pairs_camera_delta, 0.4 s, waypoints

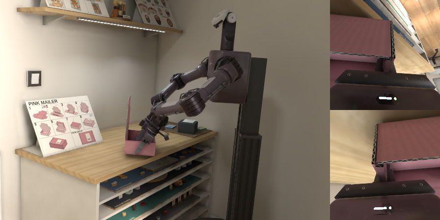R -166 170 1978, -60 79 11, 4 17 -98, 9. L -145 215 1748, -58 80 12, 5 18 -98, 9. Base. Camera 569, 7 -98 -18

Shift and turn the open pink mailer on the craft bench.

R: position x=-32 y=+11 z=-15 rotation rx=+0.0 ry=+0.5 rz=+0.1 grip=-9 | L: position x=-32 y=+10 z=-14 rotation rx=+0.2 ry=-0.2 rz=-0.1 grip=-9 | base forward=+0 left=+0 turn_left=+0.0
